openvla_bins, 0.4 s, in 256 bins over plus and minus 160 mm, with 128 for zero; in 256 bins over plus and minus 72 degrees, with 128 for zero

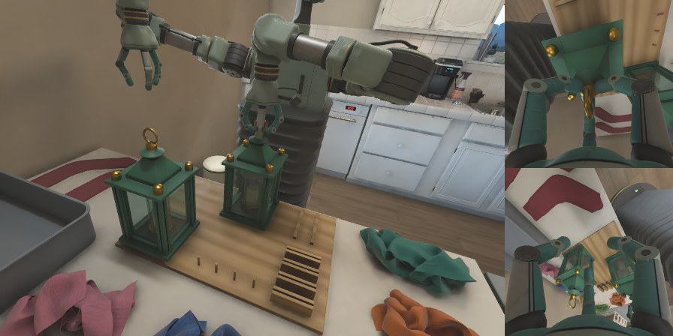R -320 -256 724, -9 86 50, 99 4 12, 63, tips 0 -40 147, 34 20 147, -34 19 147. L 19 -90 668, -9 86 50, -8 49 -87, 19, tips 0 18 132, 15 -9 132, -15 -8 132. Base. Camera 530, 9 -86 -50

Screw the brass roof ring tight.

128 128 128 128 128 128 114 128 128 128 128 128 128 128 128 128 129 128 128 119 201 170 7 128 128 128 128 128 128 128 128 128 128 128 128
